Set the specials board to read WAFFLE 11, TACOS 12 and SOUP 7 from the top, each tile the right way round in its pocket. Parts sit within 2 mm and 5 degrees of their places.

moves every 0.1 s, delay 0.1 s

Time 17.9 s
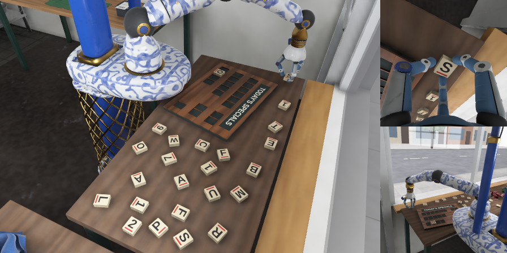C543 R606679524500600500583500444042t500474645i527513646m473513646e531590531

R455481516499532503500e470464531
R447488519500539503500e466465531
R443493520501541504500e465469529
R443496520501541504500
R443499520501542504500
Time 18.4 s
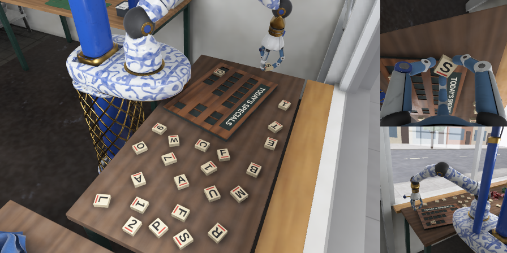C543 R581672533496600503534504406042t500474645i527513646m473513646e515571545

R443501520501542504500
R443503519502541503500
R444505519502540502500e463482515
R450506517502536502500e467486513
R460505513502529502500e473490509
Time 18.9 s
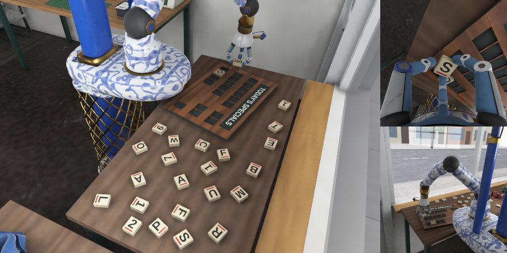C543 R551673544497599510461508408042t500474645i527513646m473513646e496559555

R473504509501520502500
R483503506501512501500
R492501503500506501500
hold
R500500500500500500500
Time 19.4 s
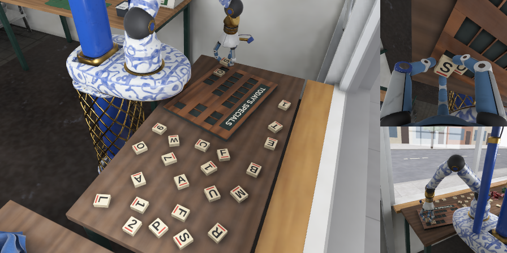C543 R541675547499599512437508423042t500474645i527513646m473513646e486555557

R500500500
hold
hold
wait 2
R498511499500498499500
R496521499501497498500
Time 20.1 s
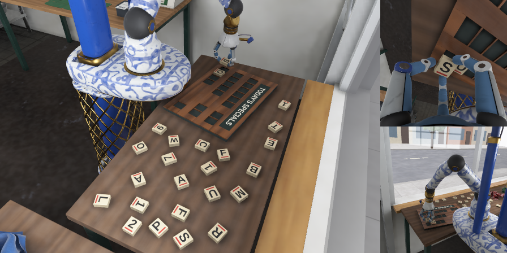C543 R541675548499599512437509423042t500474645i527513646m473513646e486555557

R497520499
R499512498
R499506499
R500503499
R500501497
